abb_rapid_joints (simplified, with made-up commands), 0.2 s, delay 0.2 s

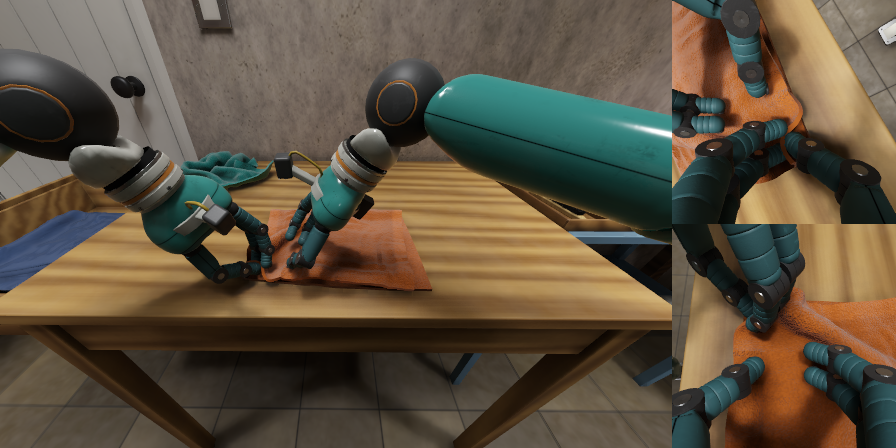R joints 54 25 -49 92 61 -69 58, 460 61 835, 12 53 -84, 99 0 14, 32, tips 0 -25 145, 12 24 147, -12 24 147. L joints 39 47 -40 112 58 -73 20, 437 117 828, 24 -40 -88, -76 49 -43, 0, tips 0 8 146, 12 -5 147, -12 -3 147. Torso joints 485. Base. Head 0 34. Camera 197 0 1060, 83 0 -57, 0 -100 0
T_ROB_R: MoveAbsJ [54.4,25.3,-49.3,92.1,61.2,-68.9,58.5], v10, fine, tool0;
T_ROB_R: g_MoveTo 32.2;
T_ROB_R: Set_thumb [0.0,-25.0,145.4];
T_ROB_R: Set_index [11.5,24.2,146.5];
T_ROB_R: Set_middle [-11.5,24.4,146.5];
T_ROB_L: MoveAbsJ [38.7,46.8,-39.7,112.4,58.5,-72.5,20.1], v10, fine, tool0;
T_ROB_L: g_MoveTo 0.0;
T_ROB_L: Set_thumb [0.0,8.2,145.8];
T_ROB_L: Set_index [11.5,-5.4,146.9];
T_ROB_L: Set_middle [-11.5,-2.7,147.2];
Set_torso [485.1];
Set_base [0.0,0.0,0.0];
Set_head [0.0,34.4];

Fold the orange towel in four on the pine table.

T_ROB_R: g_MoveTo 32.4;
T_ROB_R: Set_thumb [0.0,-25.0,145.5];
T_ROB_R: Set_index [11.5,23.9,146.4];
T_ROB_L: MoveAbsJ [38.3,46.7,-39.9,112.2,58.0,-72.0,19.8], v20, fine, tool0;
T_ROB_L: Set_thumb [0.0,-19.9,128.6];
T_ROB_L: Set_index [11.5,16.1,135.0];
T_ROB_L: Set_middle [-11.5,19.1,134.4];
